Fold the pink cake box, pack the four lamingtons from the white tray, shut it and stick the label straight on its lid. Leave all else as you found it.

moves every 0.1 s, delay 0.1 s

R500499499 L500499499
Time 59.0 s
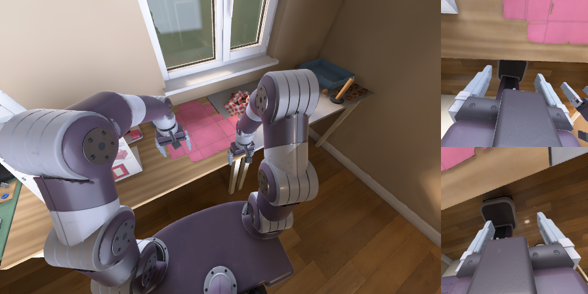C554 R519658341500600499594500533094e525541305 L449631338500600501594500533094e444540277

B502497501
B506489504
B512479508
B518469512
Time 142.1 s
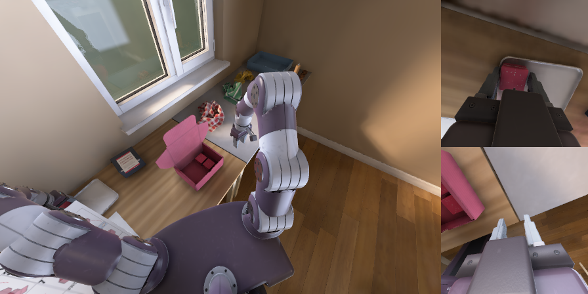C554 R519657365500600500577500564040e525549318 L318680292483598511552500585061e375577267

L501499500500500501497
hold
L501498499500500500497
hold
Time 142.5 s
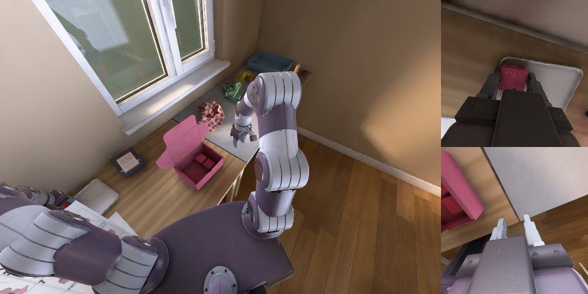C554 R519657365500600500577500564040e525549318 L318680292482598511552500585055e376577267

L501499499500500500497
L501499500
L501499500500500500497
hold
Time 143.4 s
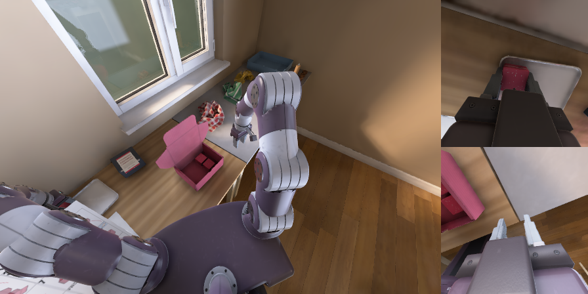C554 R520657365500600500577500564040e526549318 L318676292482598511552500585049e377574266

L530461524
L541473533
L549483537500501500497
L555488532500502500509
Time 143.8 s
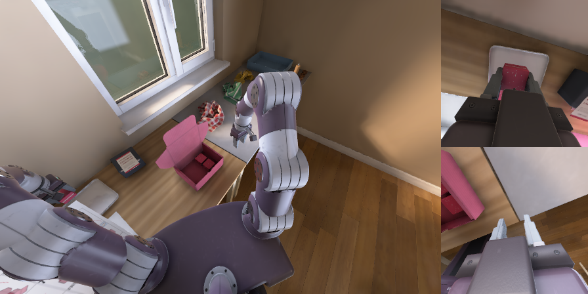C554 R519657365500600500577500564040e525549318 L329659302482598511552500585049e388560270

L559490523500504499500
L564493510500505499497
L568497499500506499509
Re500501501 L568499492501505499500e533478494
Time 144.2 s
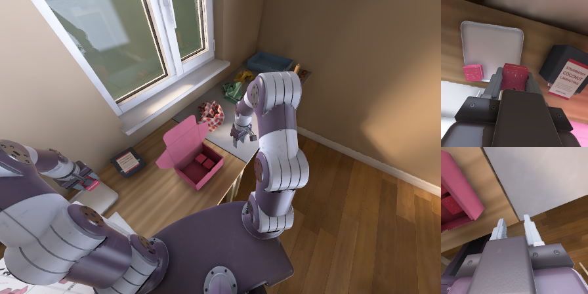C554 R519657365500600500577500564040e525549318 L354655312481598511556501583048e403551273

L569499489500504498497
L569500487500503498509
L569501485500502499500
L569500484500501499497
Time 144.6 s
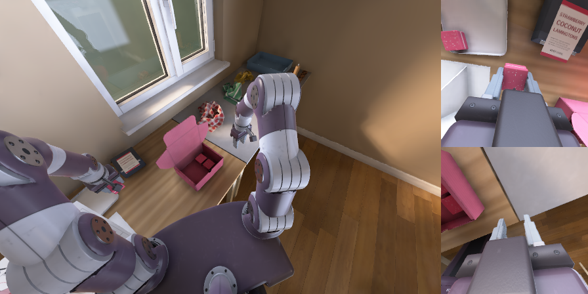C554 R519658365500600500577500564040e525549318 L383656308482598513561500579045e418543269

L570500484499501499500
L568501485499502499500
L567502487e527498484
L562502497500501498500e521499497
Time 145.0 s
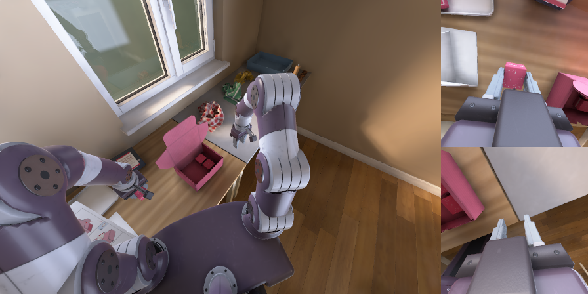C554 R519658365500600500577500564040e525549318 L412655302482597513562501578044e434540261

L555502511500501498500e517501512
L546503531500502498500e516504529
L540503548
L535503556
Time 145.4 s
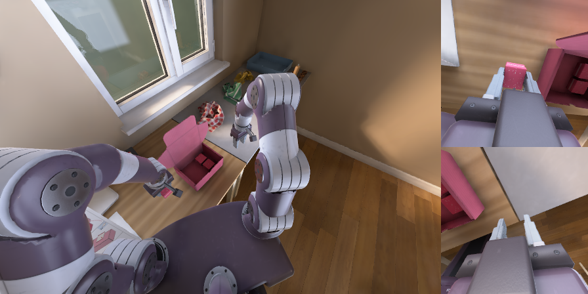C554 R519658365500600500577500564040e525549318 L436656308482597513564501577043e443541264

L533502559
L533501560
L531501556501501499500
L520501535
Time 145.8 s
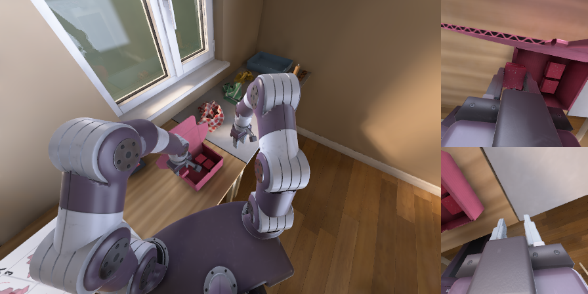C554 R519658365500600500577500564040e525549318 L450657332483598512564501577043e450548282

hold
hold
L499498499
hold
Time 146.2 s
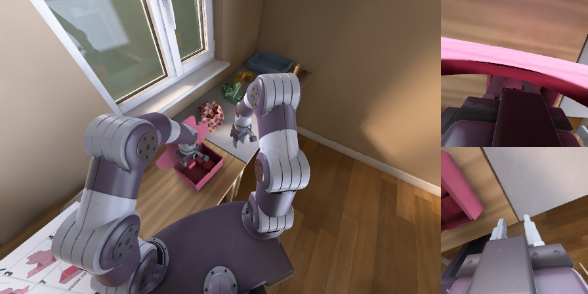C554 R519658365500600500577500564040e525549318 L455658341484598513565501576043e453552287

hold
hold
hold
hold
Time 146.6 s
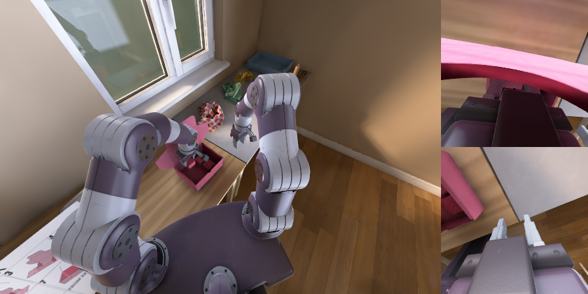C554 R519658365500600500577500564040e525549318 L455658341484598513565500576043e453552287

hold
L499500498
hold
hold
L499499499
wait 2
Re500505496 L499518499e501514506
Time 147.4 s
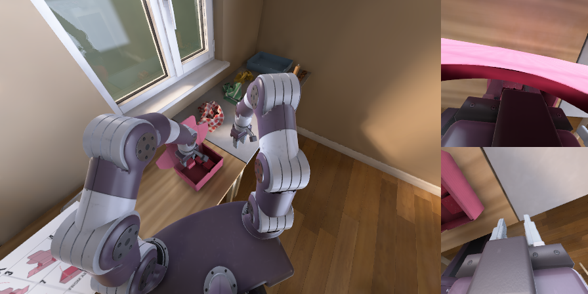C554 R519658365500600500577500564040e525549318 L455658341484598513565500576043e452552287

L499537500500499500500
L499545500
L500542500
L500533498
